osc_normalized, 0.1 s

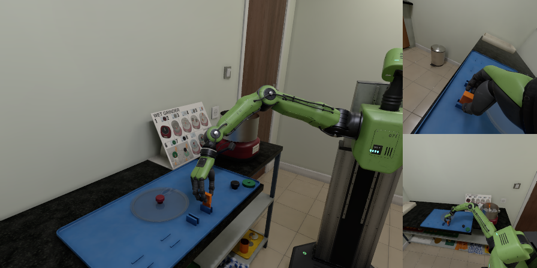R 559 -546 72, 3 21 -98, 99 -16 0, 31, tips 15 24 124, 24 70 126, 6 70 125, -10 40 66. Base. Camera 1245 -220 569, -84 -44 -33, -47 88 3

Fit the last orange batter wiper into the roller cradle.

[0.000, 0.000, 0.000, 0.000, 0.000, 0.000, 0.54, 0.000, 0.019, 0.000, 0.000, -0.019, 0.000, 0.000, -0.016, 0.000, 0.000, 0.000, 0.000, 0.000, 0.000, 0.000]
